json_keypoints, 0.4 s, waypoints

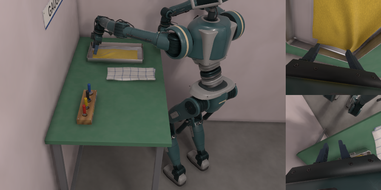R 378 15 104, 0 0 -100, -65 76 0, 32. L 625 408 43, 9 24 -97, -92 40 2, 79. Base. Camera -998 1228 1037, 63 -49 -60, -58 -81 5
{"right": {"points": [377.8, 14.7, 223.6, 394.4, -4.7, 103.6, 360.9, 34.4, 103.6]}, "left": {"points": [614.7, 378.8, 159.2, 579.7, 427.5, 44.1, 670.6, 387.9, 42.4]}, "base": [0.0, 0.0, 0.000]}

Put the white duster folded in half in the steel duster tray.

{"right": {"points": [377.3, 14.6, 223.9, 394.0, -4.7, 103.8, 360.5, 34.4, 103.9]}, "left": {"points": [615.0, 378.4, 204.8, 579.8, 427.1, 89.8, 670.7, 387.4, 87.9]}}
